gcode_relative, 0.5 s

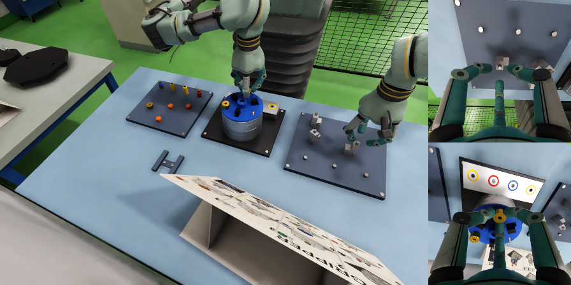R 406 -3 121, -1 0 -100, 30 95 0, 19, tips 0 -18 146, 16 9 145, -15 9 145. L 452 334 83, 0 0 -100, 54 -84 0, 31, tips 0 24 146, 21 -12 146, -20 -12 146. Base. Camera 937 171 590, -52 -32 -79, -41 91 -10

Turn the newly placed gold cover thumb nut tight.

T1 G91 G1 X-0.5 Y-0.1 Z6.5 A-0.1 B0.0 C4.0 S25.7
T1 M100 (thumb) 0.0 -16.7 5.8
T1 M100 (index) 18.8 11.5 9.7
T1 M100 (middle) -16.4 10.2 8.1
T2 G91 G1 X0.0 Y0.0 Z0.0 A0.0 B0.0 C0.0 S31.6
